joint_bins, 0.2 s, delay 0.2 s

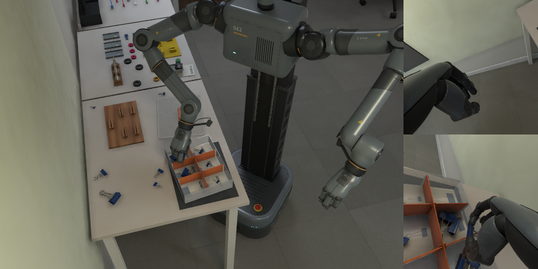R joints 39 61 -93 117 -4 -58 99, 447 -137 77, 3 -3 -100, 100 10 2, 10, tips 17 28 107, 25 64 109, 6 44 66, -13 41 59. L joints 30 117 -60 119 111 -18 -11, 463 470 261, -1 -1 -100, -96 28 1, 15, tips 17 -31 123, 25 -63 125, 6 -63 125, -13 -41 67. Torso joints 781. Base. Camera 1275 521 1383, -56 -37 -74, -53 85 -3

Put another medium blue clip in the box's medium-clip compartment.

114 120 123 137 115 99 143 16 128 128 128 128 128 128 128 128 128 128 128 128 128 128 128 128 128 128 128 41 128 128 128 128 128 128 128 128 128 128 128 128 128 128 128 128
